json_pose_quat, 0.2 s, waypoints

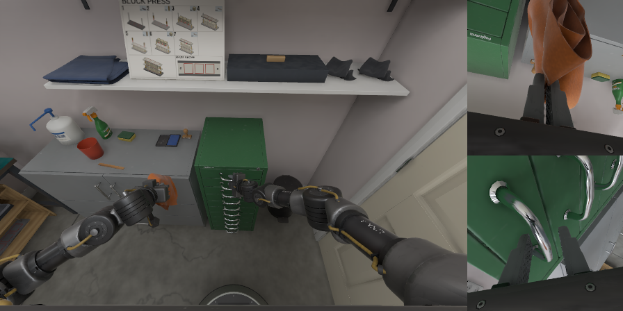R 657 17 854, 67 42 -61, -68 3 -73, 33. L 493 280 1056, 73 8 -68, -8 100 3, 5. Base. Head 0 48. Camera 129 1 1637, 67 0 -74, 0 -100 0
{"right": {"position": [0.657, 0.017, 0.854], "rotation": [0.420, -0.684, 0.580, -0.136], "gripper": 0.033}, "left": {"position": [0.493, 0.280, 1.056], "rotation": [0.401, -0.030, 0.915, 0.030], "gripper": 0.005}, "base": [0.000, 0.000, 0.000], "head": [0.001, 0.839]}

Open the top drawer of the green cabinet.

{"right": {"position": [0.657, 0.016, 0.854], "rotation": [0.423, -0.684, 0.578, -0.139], "gripper": 0.000}, "left": {"position": [0.493, 0.279, 1.056], "gripper": 0.007}}
